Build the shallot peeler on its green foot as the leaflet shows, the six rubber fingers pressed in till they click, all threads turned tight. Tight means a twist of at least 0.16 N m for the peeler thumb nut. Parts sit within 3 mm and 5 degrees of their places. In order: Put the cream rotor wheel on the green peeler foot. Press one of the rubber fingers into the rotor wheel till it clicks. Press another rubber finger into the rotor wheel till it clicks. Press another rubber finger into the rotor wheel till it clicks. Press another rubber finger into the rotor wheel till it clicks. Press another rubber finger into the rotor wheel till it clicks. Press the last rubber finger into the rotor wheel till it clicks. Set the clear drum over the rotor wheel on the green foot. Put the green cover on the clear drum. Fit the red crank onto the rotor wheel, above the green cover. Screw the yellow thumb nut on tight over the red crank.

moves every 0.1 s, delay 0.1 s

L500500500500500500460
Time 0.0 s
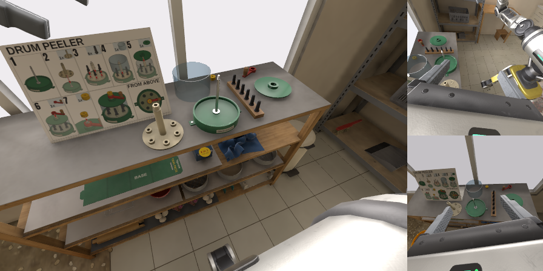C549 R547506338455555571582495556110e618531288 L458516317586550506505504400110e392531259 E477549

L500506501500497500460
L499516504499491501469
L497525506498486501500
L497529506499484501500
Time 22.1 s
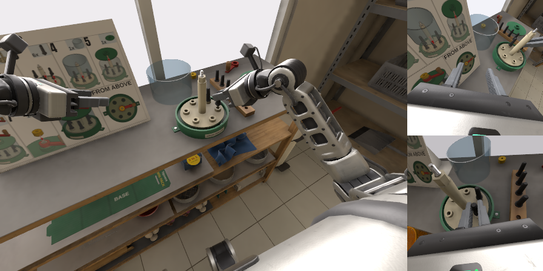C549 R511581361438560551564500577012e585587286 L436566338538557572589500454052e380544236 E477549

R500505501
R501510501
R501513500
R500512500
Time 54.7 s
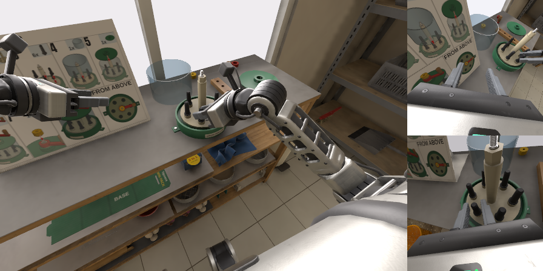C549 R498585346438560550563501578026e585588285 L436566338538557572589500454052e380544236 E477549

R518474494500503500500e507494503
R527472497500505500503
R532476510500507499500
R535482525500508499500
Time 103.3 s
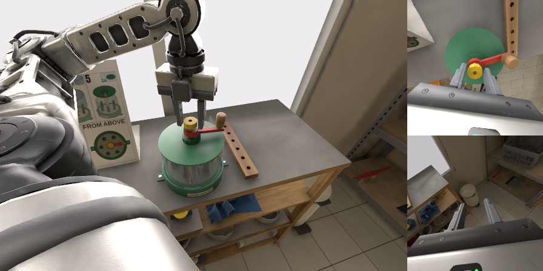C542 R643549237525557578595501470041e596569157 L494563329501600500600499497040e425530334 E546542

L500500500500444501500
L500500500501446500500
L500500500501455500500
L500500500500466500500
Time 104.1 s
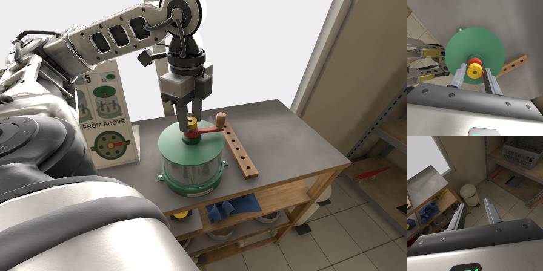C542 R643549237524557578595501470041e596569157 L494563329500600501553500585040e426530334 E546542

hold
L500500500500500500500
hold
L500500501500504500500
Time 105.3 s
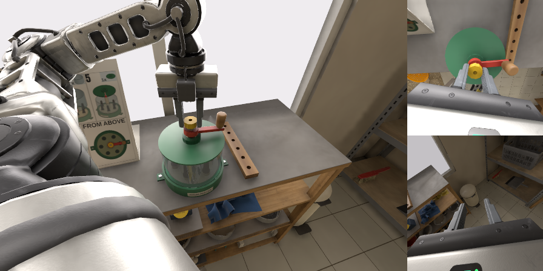C542 R643548237524557578595501470041e597569157 L494563329500600500599500489030e425530334 E546542

L501500501499554500500
L501500501499554500500
L501500501499554500500
L501500501499554500500
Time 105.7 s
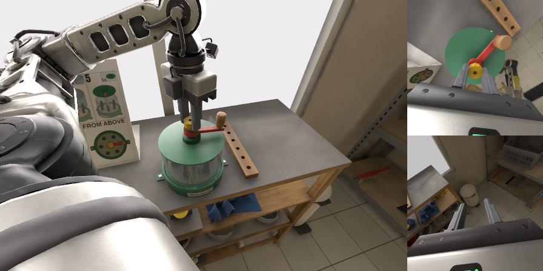C542 R643548237525557578595501470041e597569157 L494563329500600500552500415030e426530334 E546542

L501500501499555500500
L500500501499555500500
L500500501499554500500
L500500501499554501500e501499500
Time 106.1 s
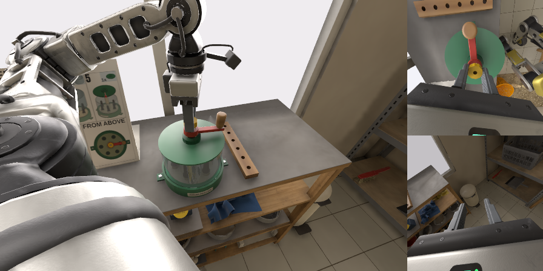C542 R643548237524557578595501470041e597569157 L494563329500600500474500403030e426531334 E546542

L500500501499554501500
L500500501499554501500
L500500501500554501500
L500500501500555501500
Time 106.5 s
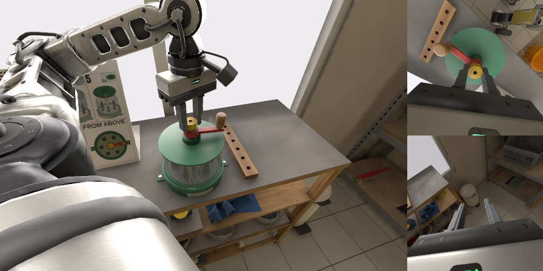C542 R643549237525557578595501470041e596569157 L494563329500600500418500443030e426531334 E546542

L500499501499555501500
L500499501500554501500
L500499501500554501500
Re501500500 L500499501500554501500e501498501
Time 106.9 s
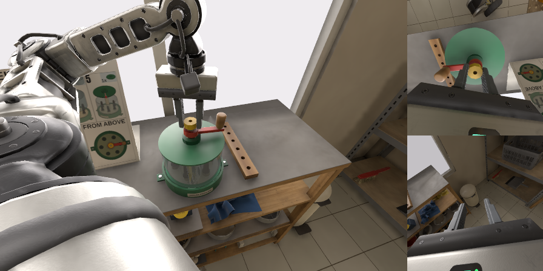C542 R643549237524557578595501470041e596569157 L494563329500600500402500520030e426532334 E546542

L500499501500554501500
L500499501500554501500
L500499501500554501500
L500499501500551501500
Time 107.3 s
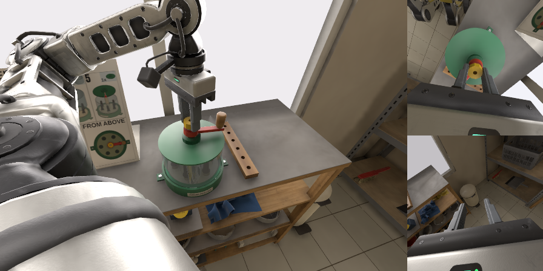C542 R643548237524557578595501470041e597569157 L494563329500600500447500585030e426531334 E546542

L500499501500532501500
hold
L500499501501502500500
hold
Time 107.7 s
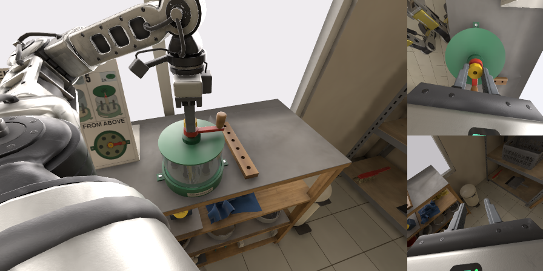C542 R643548237525557578595501470041e597569157 L494563329500600500492500600030e426531334 E546542

L500499501500500501500
hold
hold
L500499501501500501510
hold
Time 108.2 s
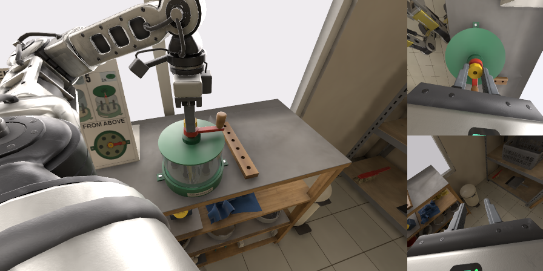C542 R643548237525557578595501470041e597569157 L494563329500600500493500600032e426531334 E546542

hold
hold
L500500500500496500500
L500500500500477500500
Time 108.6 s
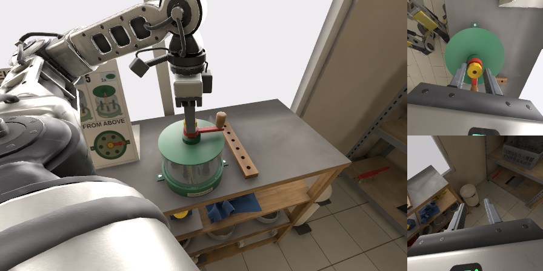C542 R643548237524557578595501470041e597569157 L494563329499600501493499600040e426531334 E546542

L500500500500456500500
L500500500500446500500
L500500500500445500500
L500500500500445500500
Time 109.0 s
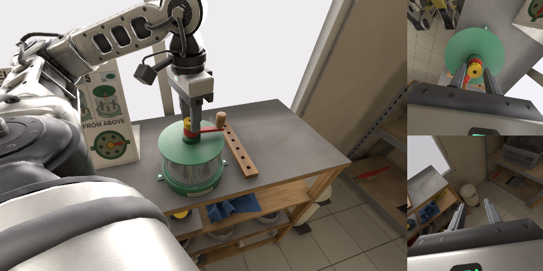C542 R643548237524557578595501470041e597569157 L494563329499600501434499575040e427531335 E546542

Re500500500 L500500500500445500500e498496499
L500500499501444500500
L500500499501444500500
L500500500500445500500
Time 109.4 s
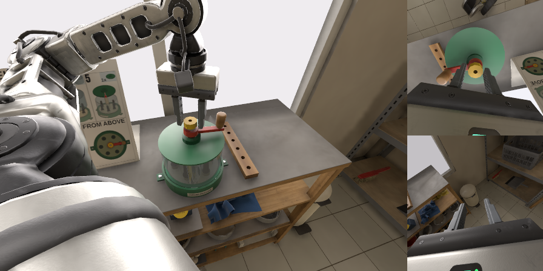C542 R643548237525557578595501470041e597569157 L494563329499600500400499501040e426530334 E546542

L500500500500445500500
L500500500500445500500
L500500500501445500500
L500500500501444500500
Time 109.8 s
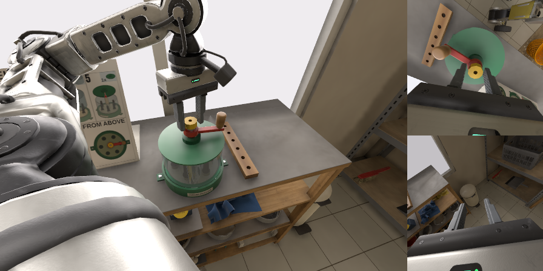C542 R643548237524557578595501470041e597569157 L494563329499600499424499435040e426531334 E546542

L500500500500444500500
L500500500500445500500
L500500500500445500500
L500500500501445500500
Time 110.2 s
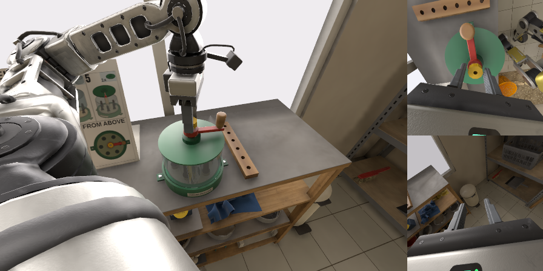C542 R643548237524557578595501470041e597569157 L494563329499600499508499400040e426531334 E546542

L500500500501445500500
L500500500500445500500e499497498
L500500500500444500500
L500500500500444500500
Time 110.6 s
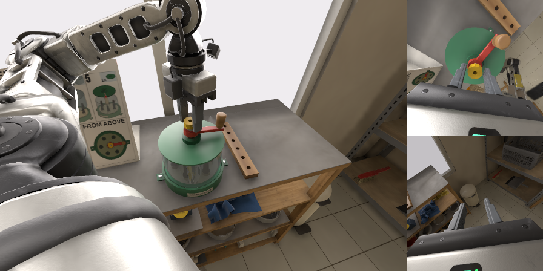C542 R643549237524557578595501470041e596569157 L494563329500600499572500431040e425531334 E546542

L500501500500445500500
L500500500500445500500
L500500500501445500500
L500500500501445501500
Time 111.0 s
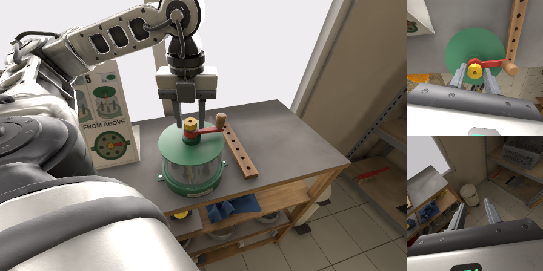C542 R643549237524557578595501470041e596570157 L494564329500600500598500518040e425531334 E546542

L500500500500446500500
L501499500500455500500
L500500500500466500500
L500500500500481500500
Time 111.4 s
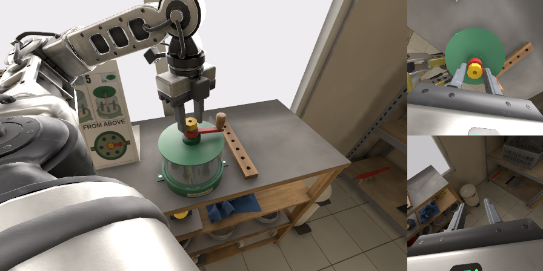C542 R643549237525557578595501470041e596569157 L494563329500600501562500579040e426531334 E546542

hold
hold
L500500500500500500460
hold
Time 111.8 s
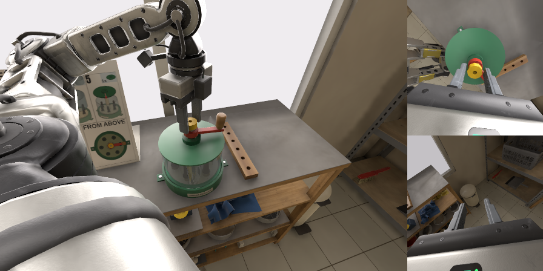C542 R643549237524557578595501470041e596569157 L494564329500600501553500585038e425531334 E546542

hold
hold
L501500501500504500500
L501500501500523500500
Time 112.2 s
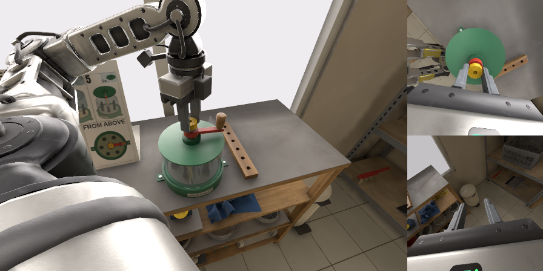C542 R643549237525557578595501470041e596569157 L494564329500600500554500584030e426531334 E546542

Re501500500 L501500501500543500500e499497499
L501500501500552500500
L501500501500554500500
L501500501499554500500
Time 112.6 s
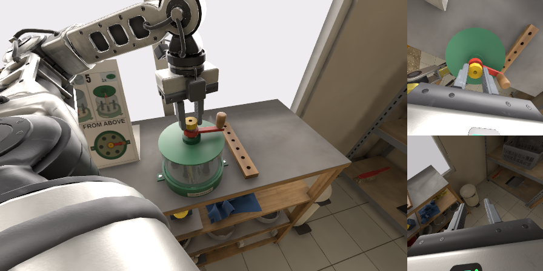C542 R643548237525557578595501470041e597569157 L494563329500600500592500538030e425530334 E546542

L501500501499554500500
L501500501500554500500
L501500501499554500500
L501500501499555500500
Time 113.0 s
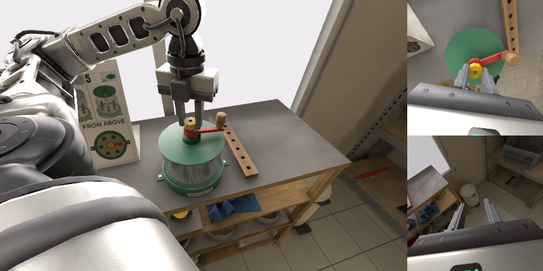C542 R643548237525557578595501470041e597569157 L494563329500600500587500451030e425530334 E546542

L501500501500555500500
L501500501500554500500
L501500501499554500500
L500500501499555500500
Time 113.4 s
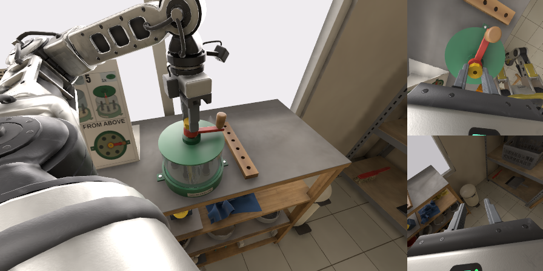C542 R643548237525557578595501470041e597569157 L494563329500600500534500406030e426531334 E546542

Re500501500 L500500501499555500500e500497500
L500500501499554500500
L500500501499554500500
L500500501499554501500
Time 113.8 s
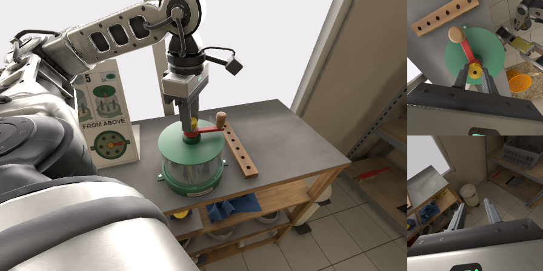C542 R643548237524557578595501470041e597569157 L494563329500600500447500415030e425530334 E546542

L500499501500554501500
L500499501499554501500
L500499501499555501500
L500499501500555501500
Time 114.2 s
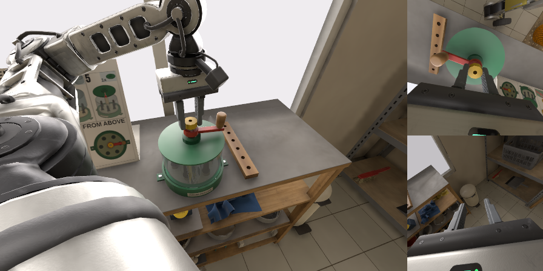C542 R643548237524557578595501470041e597569157 L494563329500600500405500470030e426531334 E546542

L500499501500554501500
L500499501500554501500
L500499501500554501500
L500499501500554501500e501499501
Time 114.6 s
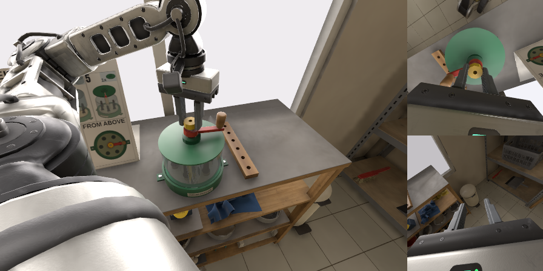C542 R643548237525557578595501470041e597569157 L494563329500600500413500548030e426531334 E546542

L500499501500555501500
L500499501500555501500
L500499501500551501500
L500499501500532501500
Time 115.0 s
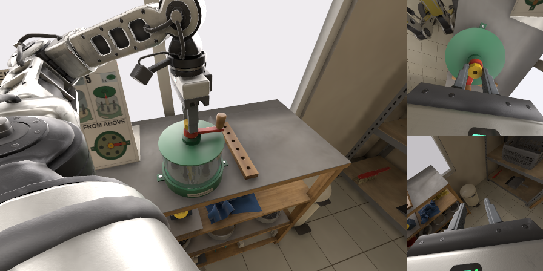C542 R643549237525557578595501470041e596569157 L494564329500600500483500599030e426532334 E546542

hold
hold
hold
L500499501500500501510
hold
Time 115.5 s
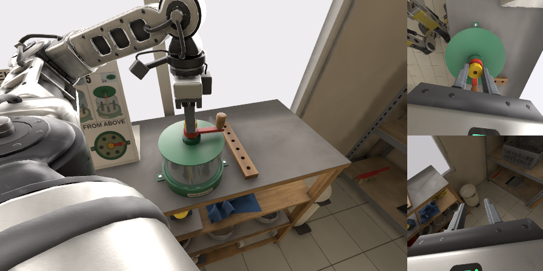C542 R643549237524557578595501470041e596569157 L494564329500600500493500600030e426532334 E546542

hold
hold
L500500500501488500500
L500500500501466500500
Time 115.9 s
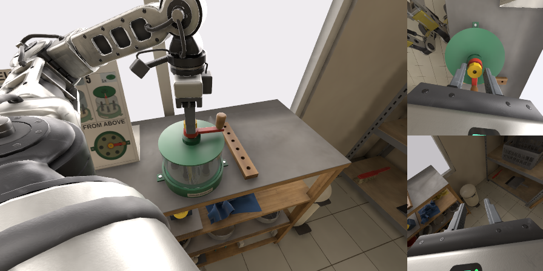C542 R643549237525557578595501470041e596569157 L494563329499600500490500600040e426532334 E546542

L500500500500450500500
L500500500500445500500
Re501500500 L500500500500445500500e499496499
L500500500500445500500
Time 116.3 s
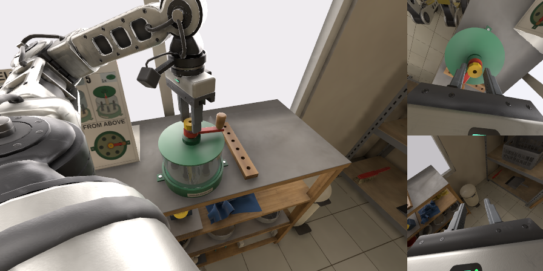C542 R643549237525557578595501470041e596569157 L494563329499600500427499568040e426531334 E546542

L500500500501444500500
L500500499500444500500
L500500499500445500500
L500500500500445500500
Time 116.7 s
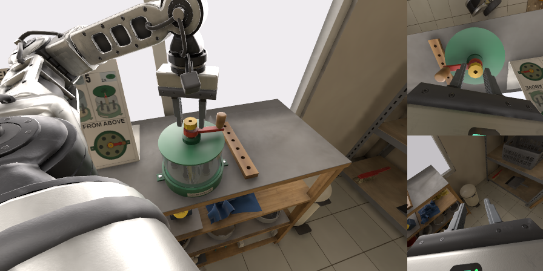C542 R643548237524557578595501470041e596569157 L494563329499600500400499491040e426531334 E546542

L500500500500445500500
L500500500500444500500
L500500500501444500500
L500500500501445500500
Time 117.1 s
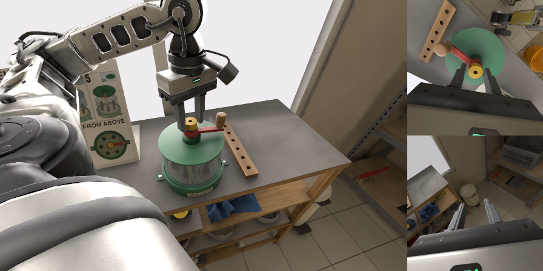C542 R643548237525557578595501470041e596569157 L494563329499600499440499420040e426531334 E546542

L500500500500445500500
L500500500500445500500
L500500500500445500500
Re500500499 L500500500500445500500e498496499
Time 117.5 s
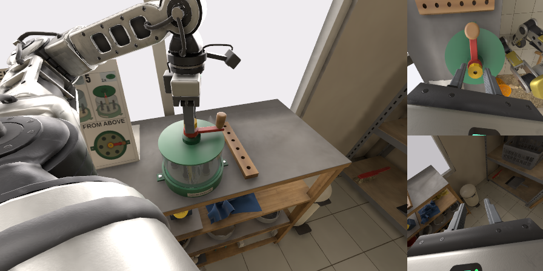C542 R643548237524557578595501470041e596569157 L494563329500600499518499402040e426531334 E546542

L500500500500444500500
L500500500501444500500
L500500500500445501500
L500500500500445500500
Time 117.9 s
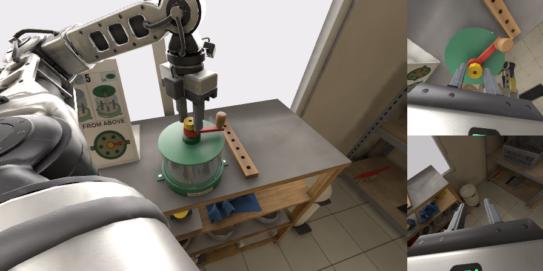C542 R643548237524557578595501470041e597569156 L494563329500600500580500439040e425530334 E546542

L500500500500445500500
L500500500501445500500
L500500500501444500500
L500500500500444500500
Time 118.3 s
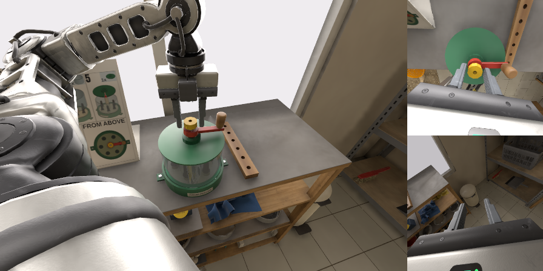C542 R643548237524557578595501470041e597569156 L494563329500600501596500528040e425530334 E546542

L500500500500450500500
L500500500500460500500
L500500500500474500500
L500500500500489500500
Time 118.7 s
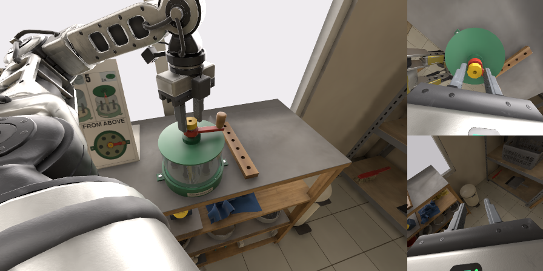C542 R643548237525557578595501470041e597569156 L494563329500600501561499579040e425530334 E546542

hold
hold
L500500500500500500460
hold
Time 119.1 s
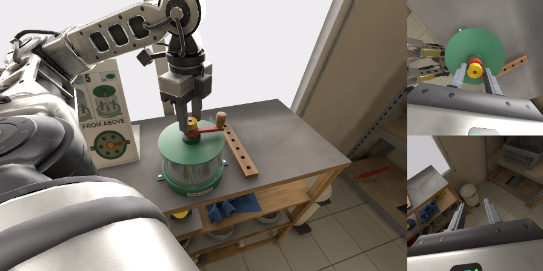C542 R643548237524557578595501470041e597569156 L494563329500600501553500585030e425530334 E546542

L501500501500500500500
hold
L501500501500512500500
L501500501500533500500
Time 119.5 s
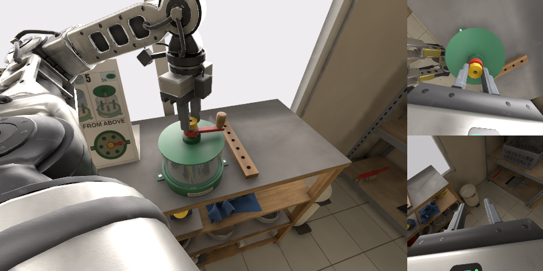C542 R643548237525557578595501470041e597569157 L494563329500600501558500581030e426530334 E546542

L501500501500549500500e499498498
L501500501499554500500
L501500501499554500500
L501500501500554500500
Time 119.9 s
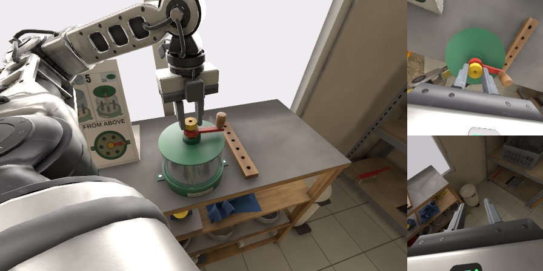C542 R643548237525557578595501470041e597569157 L494563329500600500596500529030e425530334 E546542

L501500501500555500500
L501500501499555500500
L501500500499554500500
L501500500500554500500
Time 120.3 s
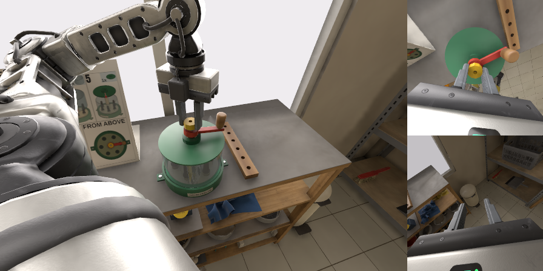C542 R643548237525557578595501470041e596569156 L494563329500600500582500442030e425531334 E546542

L500500500500555500500
L500500501499554500500
Re500501500 L500500501499554501500e501498501
L500499501500554500500
